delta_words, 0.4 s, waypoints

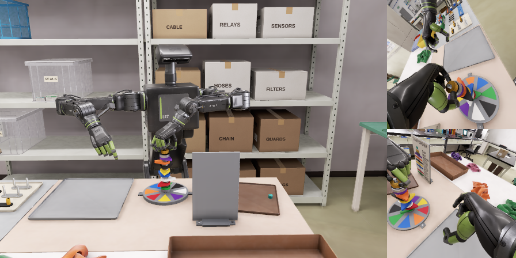R -324 441 1206, 34 93 15, 42 0 -91, 40, tips 15 9 115, 15 85 116, 6 44 74, -10 40 66, -21 39 60. L -125 446 1257, 0 100 1, 94 0 34, 15, tips 18 -26 106, 17 -68 107, 6 -44 66, -10 -41 59, -21 -39 53. Base. Camera 642, 0 26 96, 100 0 0

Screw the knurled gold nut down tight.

R right 0 tipaway 0 close 1t500500500i500499501m500500500r500500500l500500500 L left 1 cw 45 close 15t500493498i501507498m500499497r500499497l500499498 B500500500
